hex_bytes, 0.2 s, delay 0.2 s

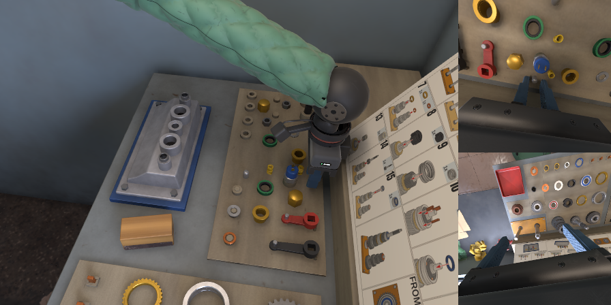R -89 200 -211, 0 100 0, 6 0 100, 110. L 180 568 430, 0 100 0, 14 0 99, 22. Base. Camera 601, 2 76 65, 100 -2 0

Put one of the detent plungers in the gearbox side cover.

8008008008008008000007FF806805800800800CC2800800800
